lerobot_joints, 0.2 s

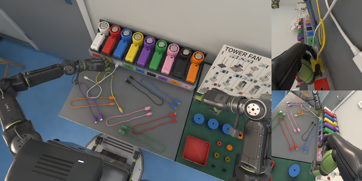R joints 85 72 -60 91 119 -91 -49, 429 -349 221, 0 0 -100, 28 96 0, 26, tips 16 19 106, 16 75 108, 6 44 74, -10 40 66, -21 39 60. L joints 64 61 -85 102 107 -10 -97, 563 191 32, 82 -10 -56, 5 99 -10, 4, tips 18 -34 106, 21 -61 108, 6 -45 62, -10 -43 56, -22 -42 50. Torso joints 335. Base. Camera 167 -133 951, 30 10 -95, 35 -94 1
{"right_j1.pos": 84.8, "right_j2.pos": 72.4, "right_j3.pos": -60.2, "right_j4.pos": 90.8, "right_j5.pos": 118.7, "right_j6.pos": -91.4, "right_j7.pos": -48.7, "right_grip.pos": 27, "right_thumb_x.pos": 16.1, "right_thumb_y.pos": 18.5, "right_thumb_z.pos": 106.4, "right_index_x.pos": 16.1, "right_index_y.pos": 75.4, "right_index_z.pos": 108.0, "right_middle_x.pos": 6.4, "right_middle_y.pos": 43.9, "right_middle_z.pos": 73.9, "right_ring_x.pos": -9.7, "right_ring_y.pos": 40.2, "right_ring_z.pos": 66.0, "right_little_x.pos": -21.4, "right_little_y.pos": 38.7, "right_little_z.pos": 59.8, "left_j1.pos": 64.2, "left_j2.pos": 61.5, "left_j3.pos": -84.6, "left_j4.pos": 101.7, "left_j5.pos": 106.8, "left_j6.pos": -10.1, "left_j7.pos": -97.4, "left_grip.pos": 4, "left_thumb_x.pos": 18.2, "left_thumb_y.pos": -34.2, "left_thumb_z.pos": 106.4, "left_index_x.pos": 20.9, "left_index_y.pos": -61.3, "left_index_z.pos": 108.0, "left_middle_x.pos": 6.5, "left_middle_y.pos": -45.1, "left_middle_z.pos": 62.5, "left_ring_x.pos": -10.0, "left_ring_y.pos": -43.2, "left_ring_z.pos": 55.8, "left_little_x.pos": -21.9, "left_little_y.pos": -41.5, "left_little_z.pos": 50.4, "t1.pos": 335.5, "forward.pos": 0.0, "left.pos": 0.0, "turn_left.pos": 0.0}

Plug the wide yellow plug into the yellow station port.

{"right_j1.pos": 84.8, "right_j2.pos": 72.4, "right_j3.pos": -60.2, "right_j4.pos": 90.8, "right_j5.pos": 118.6, "right_j6.pos": -91.4, "right_j7.pos": -48.8, "right_grip.pos": 27, "right_thumb_x.pos": 16.0, "right_thumb_y.pos": 18.4, "right_thumb_z.pos": 106.4, "right_index_x.pos": 16.0, "right_index_y.pos": 75.5, "right_index_z.pos": 108.0, "right_middle_x.pos": 6.4, "right_middle_y.pos": 43.8, "right_middle_z.pos": 73.2, "right_ring_x.pos": -9.7, "right_ring_y.pos": 40.3, "right_ring_z.pos": 66.1, "right_little_x.pos": -21.2, "right_little_y.pos": 38.6, "right_little_z.pos": 59.8, "left_j1.pos": 75.5, "left_j2.pos": 60.7, "left_j3.pos": -97.5, "left_j4.pos": 103.3, "left_j5.pos": 81.1, "left_j6.pos": -8.3, "left_j7.pos": -70.1, "left_grip.pos": 0, "left_thumb_x.pos": 19.2, "left_thumb_y.pos": -51.2, "left_thumb_z.pos": 96.3, "left_index_x.pos": 20.9, "left_index_y.pos": -44.3, "left_index_z.pos": 98.0, "left_middle_x.pos": 6.5, "left_middle_y.pos": -44.3, "left_middle_z.pos": 63.1, "left_ring_x.pos": -10.1, "left_ring_y.pos": -43.3, "left_ring_z.pos": 55.7, "left_little_x.pos": -21.6, "left_little_y.pos": -41.6, "left_little_z.pos": 50.2, "t1.pos": 335.5, "forward.pos": 0.1, "left.pos": 0.0, "turn_left.pos": 0.0}
